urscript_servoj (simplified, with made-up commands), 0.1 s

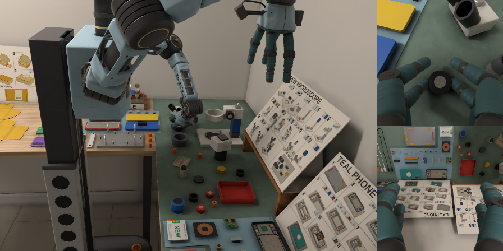R joints 160 43 -140 73 -50 110 105, 442 -358 1341, 0 0 -100, 0 100 0, 112, tips 19 -66 131, 19 66 131, -19 66 131, -19 -66 131. L joints 81 42 -130 102 -114 93 87, 340 358 830, -19 68 -71, 96 27 0, 26, tips 19 22 131, 19 -21 131, -19 -23 132, -19 23 132. Torso joints 761. Base. Camera 169 -1008 1530, 14 88 -46, 99 -12 7
right: servoj([2.7843, 0.7555, -2.4365, 1.2692, -0.8667, 1.9235, 1.8371])
right: rq_move(0)
right: set_thumb([0.019, -0.066, 0.131])
right: set_index([0.019, 0.066, 0.131])
right: set_middle([-0.019, 0.066, 0.131])
right: set_ring([-0.019, -0.066, 0.131])
left: servoj([1.4142, 0.7418, -2.2635, 1.7844, -1.9853, 1.6157, 1.5184])
left: rq_move(195)
left: set_thumb([0.019, 0.022, 0.131])
left: set_index([0.019, -0.021, 0.131])
left: set_middle([-0.019, -0.023, 0.132])
left: set_ring([-0.019, 0.023, 0.132])
set_torso([0.761])
set_base([0.000, 0.000, 0.0000])

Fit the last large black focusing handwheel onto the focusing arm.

right: servoj([2.7851, 0.7559, -2.4365, 1.2700, -0.8668, 1.9236, 1.8375])
left: servoj([1.4550, 0.7732, -2.2593, 1.8376, -1.9791, 1.6438, 1.5131])
left: set_thumb([0.019, 0.021, 0.131])
left: set_middle([-0.019, -0.010, 0.128])
left: set_ring([-0.019, 0.009, 0.128])
set_base([0.000, 0.000, 0.0002])
